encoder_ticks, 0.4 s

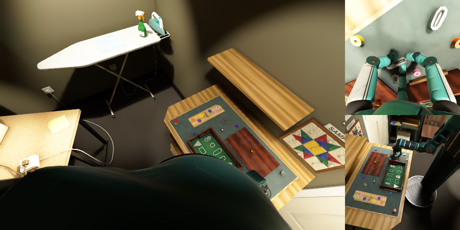R joints 48 9 71 -33 -54 -122, 306 -320 30, 0 0 -100, 3 100 0, 20, tips 0 -19 153, 16 9 153, -16 9 154. Torso joints 838. Base. Camera 91 29 917, 47 22 -86, 43 -90 0
2589,2149,2858,1669,1432,655,20,0,-19,153,16,9,153,-16,9,154,838,0,0,2048

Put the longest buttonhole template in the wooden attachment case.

2590,2146,2875,1675,1420,645,3,0,-11,149,9,5,149,-7,4,148,838,0,0,2048
